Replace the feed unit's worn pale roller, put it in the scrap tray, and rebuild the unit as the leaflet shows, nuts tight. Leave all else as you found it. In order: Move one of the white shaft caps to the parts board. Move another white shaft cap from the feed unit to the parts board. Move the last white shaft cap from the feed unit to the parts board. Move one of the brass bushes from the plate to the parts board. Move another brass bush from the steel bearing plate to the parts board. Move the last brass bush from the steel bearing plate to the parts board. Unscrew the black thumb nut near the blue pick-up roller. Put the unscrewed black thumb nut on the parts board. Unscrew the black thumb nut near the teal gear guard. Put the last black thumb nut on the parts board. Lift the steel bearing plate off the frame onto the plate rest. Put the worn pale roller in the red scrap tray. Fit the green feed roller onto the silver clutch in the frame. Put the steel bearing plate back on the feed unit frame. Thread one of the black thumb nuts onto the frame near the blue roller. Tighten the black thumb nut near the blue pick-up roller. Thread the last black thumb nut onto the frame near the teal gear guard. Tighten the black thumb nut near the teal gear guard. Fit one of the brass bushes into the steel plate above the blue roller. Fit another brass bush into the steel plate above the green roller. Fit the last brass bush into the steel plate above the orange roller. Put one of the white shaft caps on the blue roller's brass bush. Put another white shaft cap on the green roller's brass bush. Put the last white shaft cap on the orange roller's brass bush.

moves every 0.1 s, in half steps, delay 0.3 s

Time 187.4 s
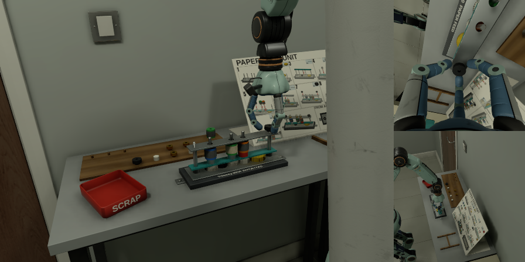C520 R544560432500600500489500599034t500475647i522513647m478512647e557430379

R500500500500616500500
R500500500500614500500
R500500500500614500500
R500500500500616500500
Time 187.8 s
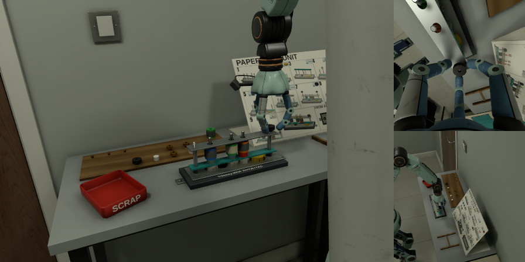C520 R544560432500600500569500572034t500475647i522513647m478512647e557430378

R500500500501616499500
R500500500501616499500
R499500499501616501500
R500500500501614501500
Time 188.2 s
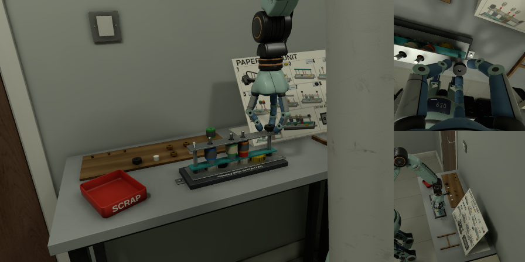C520 R544560432500600499600500494034t500475647i522513647m478512647e557430379

R500500500501608499500
R500500500500566500500
R500500500500522500500
hold
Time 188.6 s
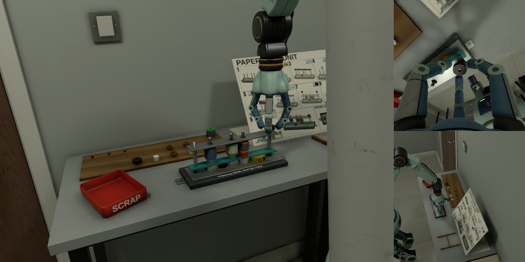C520 R544560432500600500560500420034t500475647i522513647m478512647e557430379

hold
R500500500500496500500t500506500i495497500m505497500
R500500500500494500500
R500500500500492500500t500506500i495497500m505497500
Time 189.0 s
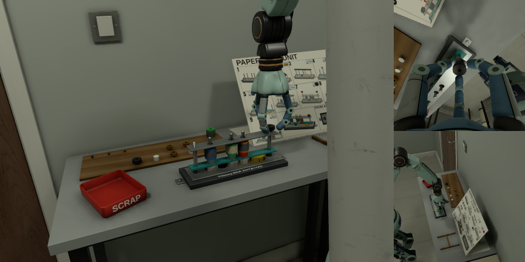C520 R544560432500600500543500410034t500475647i522513647m478512647e557430379

R500500500500482500500t500506500i495497500m506497500
R499500499500444500500t500501499i499499499m506497499
R499500499500404500500t500505498i495496497m506498497
R500500500499386499500t500509495i488492493m511494493
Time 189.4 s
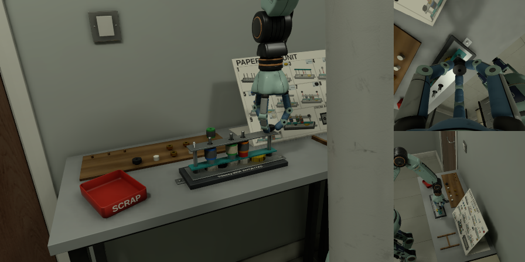C520 R544560432500600500548500412025t500480647i518511647m482510647e557430379

R500500500499384499500t500514493i482488490m516491490
R500500500499384501500t500514493i482488490
R500498500499384501500t500513494m516491491
R500498500500382500500
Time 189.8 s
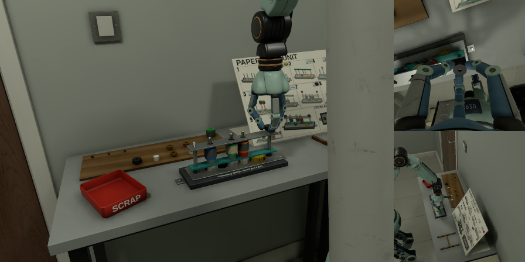C520 R544560432501600500594499465022t500481647i517511647m484509647e557430379

R499498501500382500500
R499498501499382501500m517492491
R499498501499382501500
R499498499500382500500
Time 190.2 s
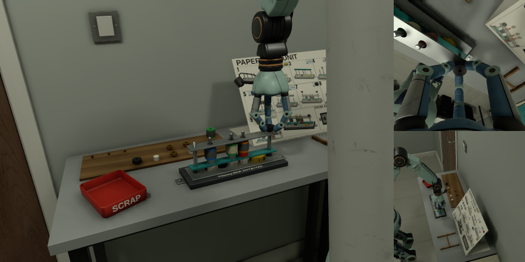C520 R544560432500600500581500559021t500482646i516511647m484509647e557430378

R497498500500384500500i485487491
R497498500499382499500
R497498500499384499500
R497498500500382500500
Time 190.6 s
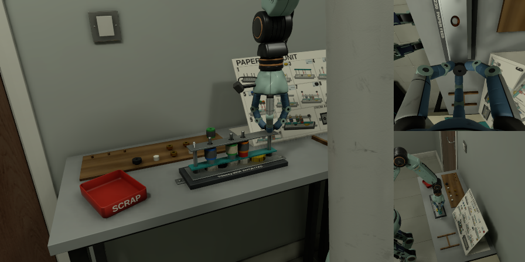C520 R544560432500600500516500599021t500482646i516511646m483509647e557430378

R499498499499382501500
R499498499497382500500
R499498499499382499500i486488491m519493490
R499498499500382500500
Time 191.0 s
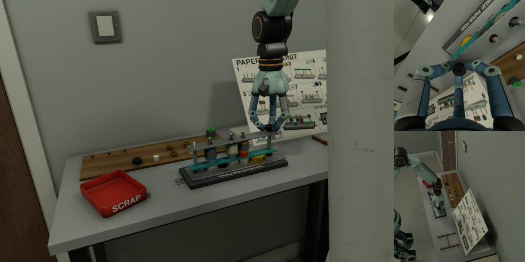C520 R544560432500600500434500575021t500481646i516510646m483508647e557430378

R499498499500382500500
R499498499500384500500
R499498499499384499500
R500498497499382499500
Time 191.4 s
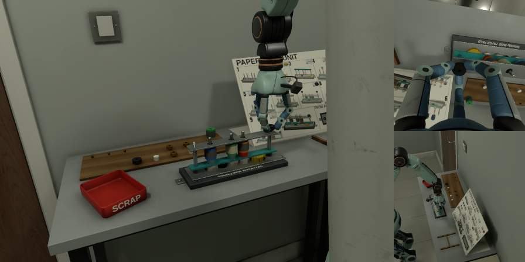C520 R544560432500600500400500495021t500481647i516510646m484508646e557430379

R500498497499382501500
R500498497499382501500i484489491m517493491
R500498497500390500500
R500498497500430500500
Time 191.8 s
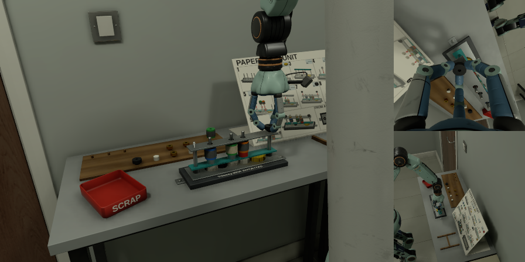C520 R544559432500600500440500420021t500481647i517509647m484509646e557430379

hold
hold
Rm516492492
Rt500511496i487492494m512494494
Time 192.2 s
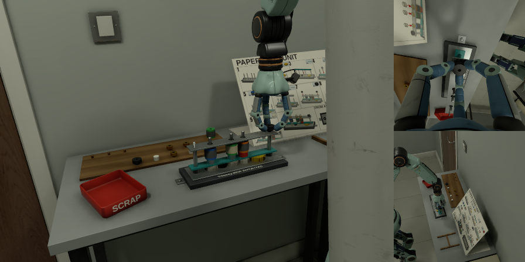C520 R544559432500600500500500400021t500481647i517509647m485509646e557430378

R500498500500504500500t500504499i496497498m504498498
R500498500500508500500t500499500i501500500m499501500
R500500500500516500500t500497500i503502500m497502500
R500500500500532500500t500495500i504502500m496502500
R500500500500566500500t500495499i503503499m495503500
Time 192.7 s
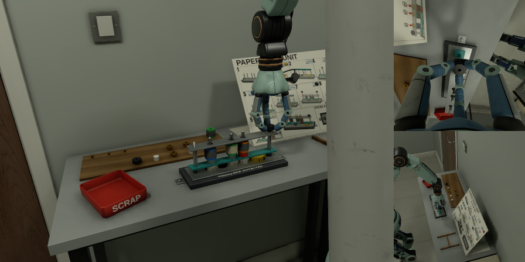C520 R544559432500600500498500400023t500480647i518510647m484509646e557430378

R500500500500598500500t500497499
R500500500500612500500i500501500m498501500
R500500500500616500500
R500500500500616500500
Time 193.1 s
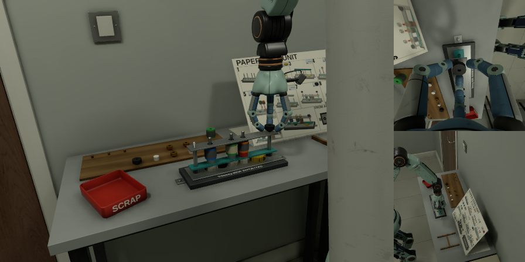C520 R544559432500600500462500408033t500475647i522512647m480512647e557430378

R500500500500616500500
R500500500500618500500
R500500500501616499500
R500500500501614499500
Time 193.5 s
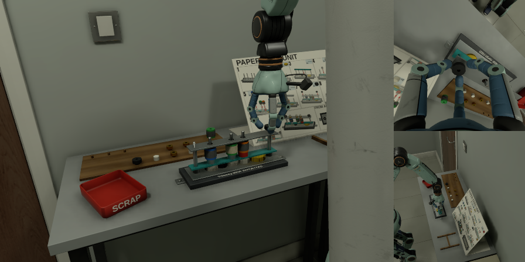C520 R544559432500600500405500469034t500474646i522512647m478512647e557430378

R500500500500614500500
R500500500500614500500
R500500500501616501500
R500500500501616501500
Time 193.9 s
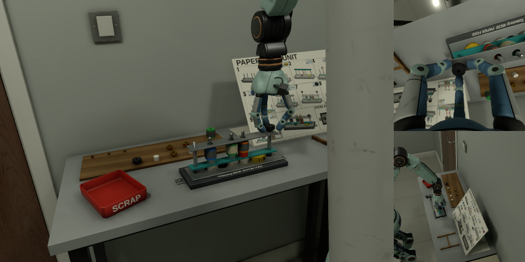C520 R544559432501600500415500553034t500474646i522512647m478512647e557430378

R500500500500618500500
R500500500500616500500
R500500500500616500500
R500500500500616500500
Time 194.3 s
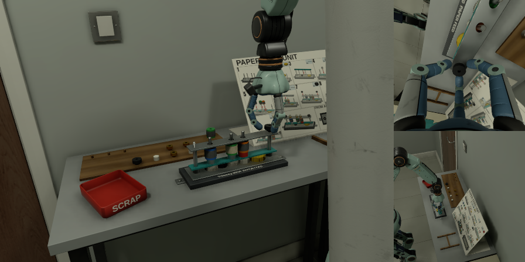C520 R544559432500600500498500600034t500474646i522512647m478512647e557430378

R500500500501614499500
R500500500501616499500
R500500500501616501500
R500500500501616501500
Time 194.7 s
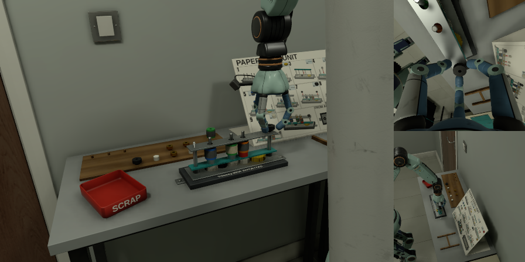C520 R544559432500600500568500573034t500474646i522512647m478512647e557430379

R500498500501616499500
R500500500501616499500
R500500500500614500500
R500500500500616500500
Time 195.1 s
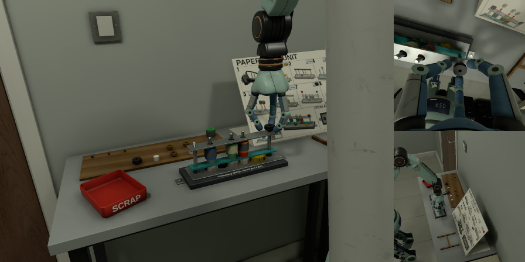C520 R544559432500600500600500495034t500474646i522512647m478512647e557430378

R500500500500608500500
R500500500500568500500
hold
R500500500501504499500
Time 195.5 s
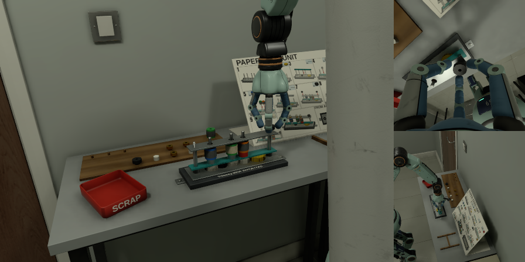C520 R544559432500600500560500420034t500474646i522512647m478512647e557430378

hold
hold
R500500500500496500500t500504500i495497500m504498500
R500500500500492500500
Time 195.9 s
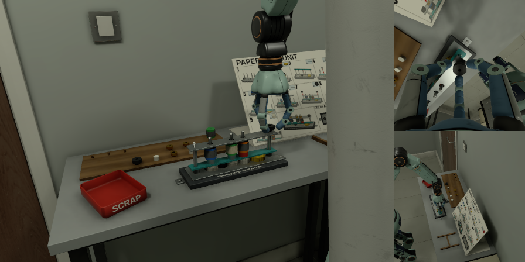C520 R544559432500600500543500410034t500474646i522512647m478512647e557430378

R500500500500490500500t500504501i495497500m504498500
R500500500500482500500t500504500i499499499m504497500
R500500500499448501500t500505500m504497500
R500500500499412501500t500501500m505497500
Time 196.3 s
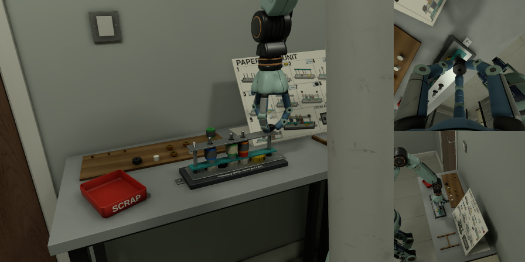C520 R544559432501600500547500412027t500478646i519511647m481511647e557430378

R500500500500394500500t500503499i494496498m505498498
R500500500500390500500t500508496i487492495m511495494
R500502500500390500500t500513494i482489491m516492490
R500500500500390500500t500513494i482488490m517492490
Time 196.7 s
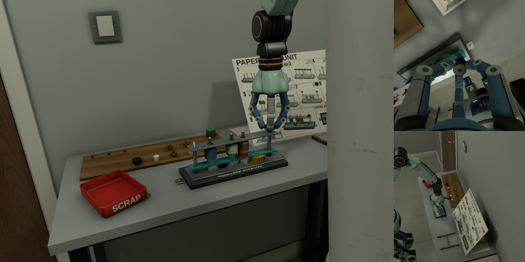C520 R544559432500600500582500443025t500480647i519511647m483509648e557430378

R500500500500390500500
R499500501500390500500
R499500501497390500500m517493491
R499500501497390500500i484488491
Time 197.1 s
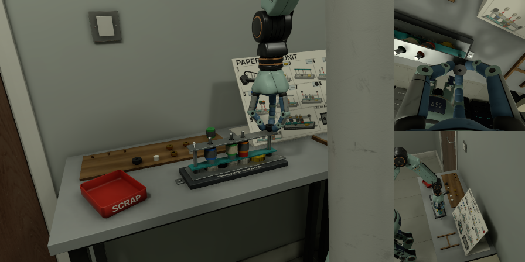C520 R544559432500600500597500523022t500481646i517511647m484508646e557430378

R499500501500390500500
R499500499500390500500
R499500499500390500500
R497500500499390501500
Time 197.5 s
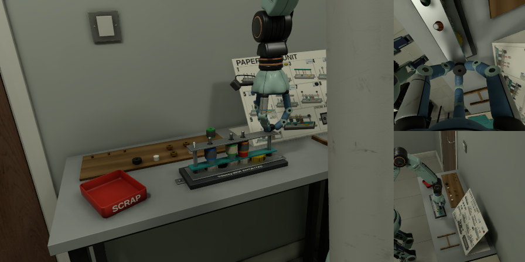C520 R544559432500600500548500588022t500481646i516510646m484509646e557430379

R497500500497388500500
R499500499499390499500
R499500499500390500500
R499500499500388500500
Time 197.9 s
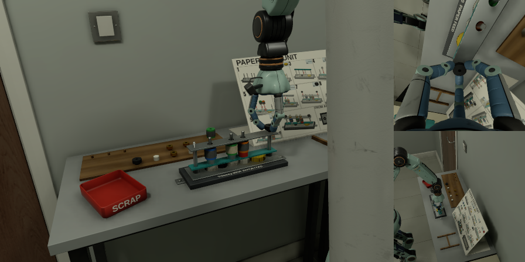C520 R544559432500600500468500595022t500481646i517510646m484509646e557430378

R499500499500388500500i483491491
R499498499499390499500
R499498499499392499500
R499500499499398501500
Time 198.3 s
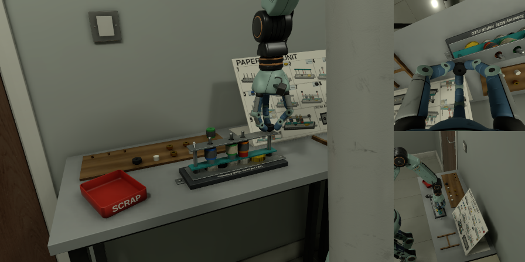C520 R544559432500600500408500539022t500481646i517509646m484509646e557430378

R500498497499436501500
R500496497500478500500
R499494499
R499494499
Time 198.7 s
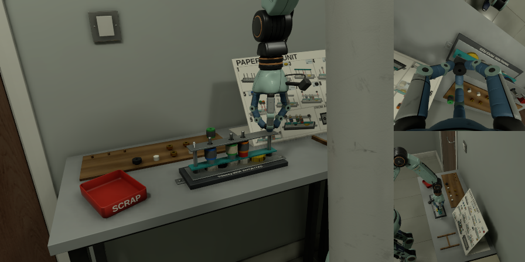C520 R544559432500600500407500464022t500481646i517510646m484509646e557430378

hold
hold
hold
R499480499
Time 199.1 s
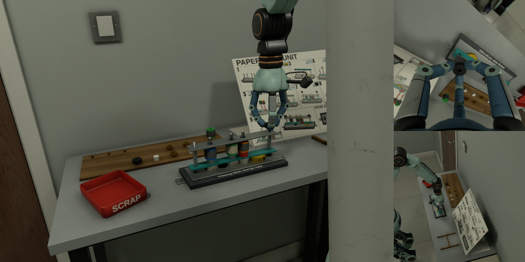C520 R544558432500600500408500460022t500481646i517510646m484509646e557429378

R497462500500504500500
R489454509500514500500
R478458523500522500500
R460486540499526499500
R447516552499526499500
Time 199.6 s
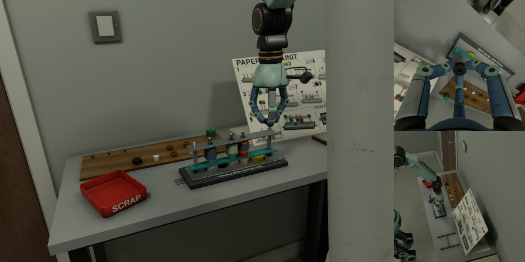C520 R544554432500600500408500462022t500481646i517510646m484509646e558427375

R437536562500528500500
R432540568501530501500
R430542566501530501500
R433546563501530501500
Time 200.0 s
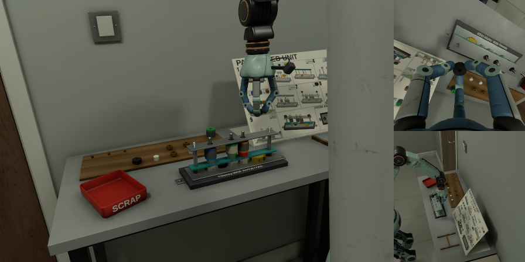C520 R536551440501600499402501479022t500481646i517510646m484509646e554430378

R447560552501530501500
R462572538501530501500
R480564522503522500500
R493550507503514500500
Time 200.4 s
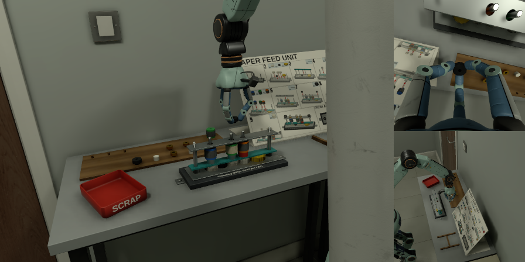C520 R520560453501600499400501502021t500481646i517510646m484509646e546443391

R500538500
R500534500501502501500
R500530500
R501526499
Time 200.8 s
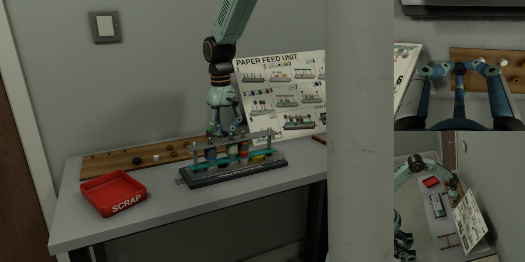C520 R515573459501600499402501519021t500481646i517510646m484509646e541454399

R501516499
hold
hold
R500500500500498500500t500509496i487494494m513494493
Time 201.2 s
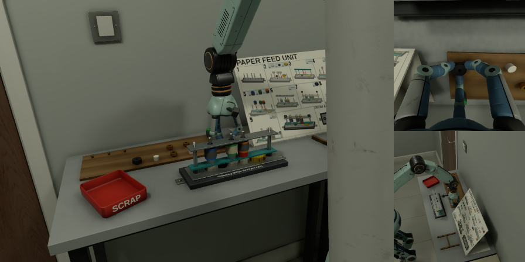C520 R515580459500600500402501520021t500481646i517510646m484509646e540457401

R500500500500496500500t500503499i495498498m505498498
R500500500500494500500t500499500i501500500m499501500
R500500500500494500500t500497500i502501500m497502500
R500498500500496500500t500495500i504502500m496502500
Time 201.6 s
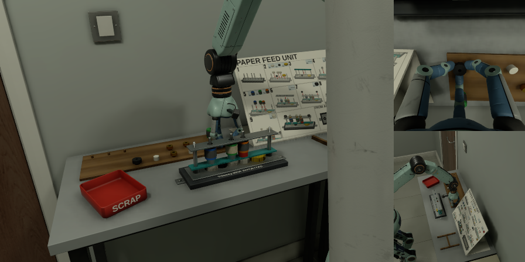C520 R515580459500600500402500519022t500481646i517510647m484509646e540458401

R500494500500496500500t500482500i514508500m485509500
R500478500t500481500i517510500m482510500
R500458500500502500500i513507500m486508500
R501436490500522500500
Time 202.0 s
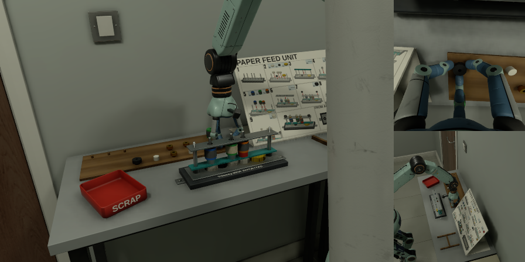C520 R515580459500600500401500515028t500478646i520511647m482511646e540458401

R502424474500546500500
R502426450500556500500
R503436429500556500500
R503442418500558500500
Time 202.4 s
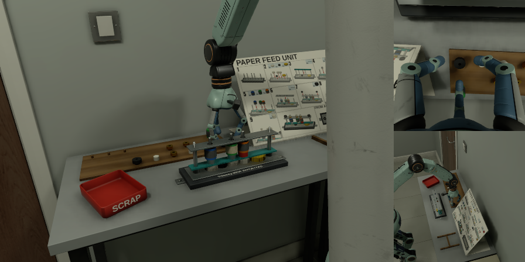C520 R515572458500600500402500521064t500460646i535520647m465520646e541452398

R502444415499558501500
R504448419497556500500
R504456425497552500500
R503484440499552499500
